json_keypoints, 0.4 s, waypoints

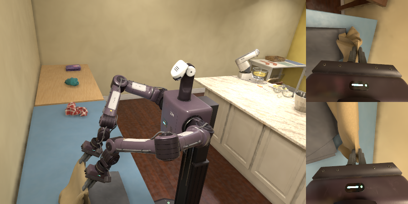R 621 -76 998, 59 -1 -80, 80 -1 59, 8. L 626 120 997, 59 -1 -81, 81 -1 59, 7. Base. Camera 685 927 1846, -39 -82 -42, -92 39 8
{"right": {"points": [550.1, -74.6, 1094.3, 610.2, -75.8, 989.5, 632.6, -76.1, 1006.0]}, "left": {"points": [555.3, 121.5, 1093.9, 637.4, 120.2, 1005.4, 615.3, 120.4, 989.1]}, "base": [0.0, 0.0, 0.000]}

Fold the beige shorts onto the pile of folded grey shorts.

{"right": {"points": [519.5, -74.4, 1082.5, 583.5, -75.9, 980.3, 602.8, -76.1, 995.3]}, "left": {"points": [523.1, 122.0, 1081.6, 607.2, 120.5, 994.9, 586.6, 120.8, 978.9]}, "base": [0.0, 0.4, 0.000]}
